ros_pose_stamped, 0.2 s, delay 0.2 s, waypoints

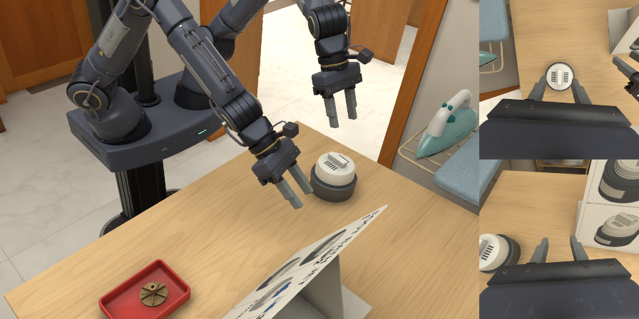R 645 -32 969, 68 19 -71, 27 -96 0, 44. L 589 167 1057, 40 -1 -92, -14 -99 -5, 50. Base. Camera 1019 -581 1591, -56 54 -63, 68 74 3
right_pose: {position: {x: 0.6451, y: -0.0316, z: 0.9690}, orientation: {x: -0.915, y: -0.128, z: -0.380, w: 0.052}}
right_gripper: {position: 0.0435}
left_pose: {position: {x: 0.5890, y: 0.1665, z: 1.0568}, orientation: {x: -0.976, y: 0.071, z: -0.204, w: 0.009}}
left_gripper: {position: 0.0500}
base: {forward: 0.0000, left: 0.0000, turn_left: 0.000}

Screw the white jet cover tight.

right_pose: {position: {x: 0.6450, y: -0.0320, z: 0.9691}, orientation: {x: -0.914, y: -0.128, z: -0.380, w: 0.053}}
left_pose: {position: {x: 0.5429, y: 0.1681, z: 1.0768}, orientation: {x: -0.938, y: 0.068, z: -0.339, w: 0.015}}
base: {forward: 0.0001, left: -0.0003, turn_left: -0.001}
